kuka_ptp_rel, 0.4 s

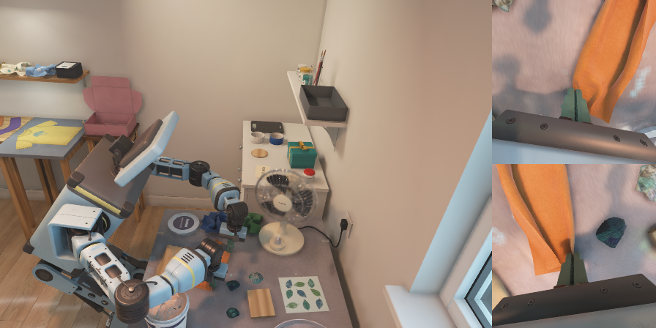R joints 121 49 -88 103 -90 82 -23, 537 -223 18, 3 13 -99, 97 -23 0, 3. L joints 122 0 -90 57 -85 89 -39, 588 -30 15, -11 -6 -99, -99 11 11, 2. Torso joints 266. Base. Camera 631 -1145 1129, 0 86 -52, 100 3 6

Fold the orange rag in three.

R: PTP_REL {A1 1.93, A2 0.03, A3 -0.80, A4 0.13, A5 1.85, A6 0.09, A7 -0.90}
R: GRIP(3.3)
L: PTP_REL {A1 0.62, A2 3.07, A3 1.00, A4 5.58, A5 -0.23, A6 -1.67, A7 2.26}
L: GRIP(3.0)
